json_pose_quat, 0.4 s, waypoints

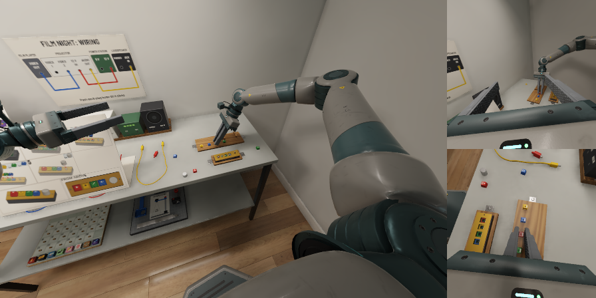R 688 -270 26, 7 49 -87, 99 -14 0, 15. L 680 100 298, 35 -93 -7, -93 -36 3, 128. Camera 130 -37 548, 65 -32 -69, -44 -90 0
{"right": {"position": [0.688, -0.270, 0.026], "rotation": [0.167, -0.729, -0.635, -0.193], "gripper": 0.015}, "left": {"position": [0.680, 0.100, 0.298], "rotation": [0.396, 0.609, -0.407, 0.554], "gripper": 0.128}}

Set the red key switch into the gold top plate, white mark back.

{"right": {"position": [0.685, -0.269, 0.044], "gripper": 0.000}, "left": {"position": [0.680, 0.100, 0.299]}}
